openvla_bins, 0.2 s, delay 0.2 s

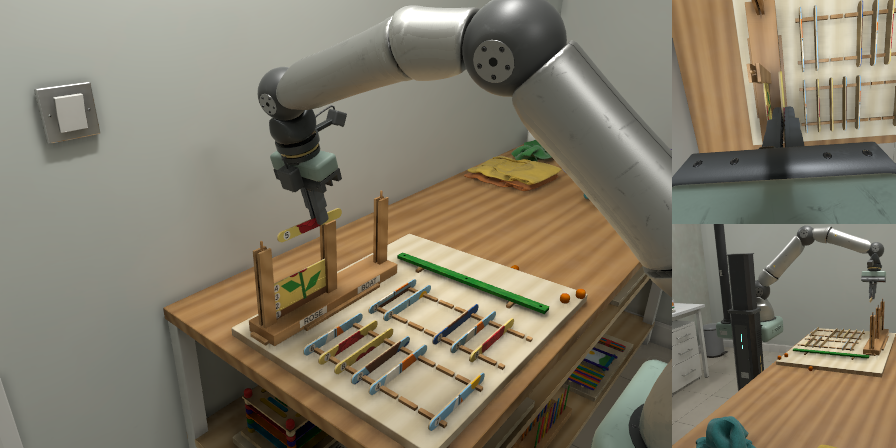R -29 -15 933, 22 80 56, 73 25 -64, 3. Base. Camera 593, -2 -92 -40

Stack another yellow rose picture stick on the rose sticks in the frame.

126 127 130 128 128 128 0 128 128 128
